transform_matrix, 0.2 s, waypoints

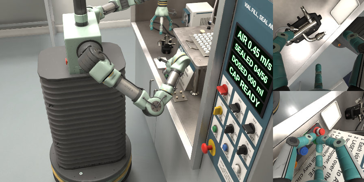R 493 -28 61, 0 72 -70, 87 35 35, 9, tips 0 -15 148, 1 1 141, -16 12 147. L 533 295 146, -7 -23 -97, -28 -93 24, 121, tips 0 68 147, 59 -34 147, -59 -34 147. Base. Camera -28 -1459 1093, 18 76 -62, 98 -22 1
right matrix: -0.494 0.869 -0.001 0.493 0.605 0.345 0.717 -0.028 0.624 0.354 -0.697 0.061; gripper: 0.009; thumb: 0.000 -0.015 0.148; index: 0.001 0.001 0.141; middle: -0.016 0.012 0.147
left matrix: 0.957 -0.281 -0.067 0.533 -0.289 -0.930 -0.229 0.295 0.002 0.238 -0.971 0.146; gripper: 0.121; thumb: 0.000 0.068 0.147; index: 0.059 -0.034 0.147; middle: -0.059 -0.034 0.147
base: 0.000 0.000 0.000

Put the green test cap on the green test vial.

right matrix: -0.494 0.869 -0.001 0.493 0.606 0.345 0.717 -0.028 0.623 0.354 -0.697 0.055; gripper: 0.000; thumb: 0.000 -0.010 0.146; index: 0.004 0.002 0.144; middle: -0.011 0.006 0.145
left thumb: 0.000 0.069 0.146; index: 0.059 -0.033 0.147; middle: -0.059 -0.035 0.147
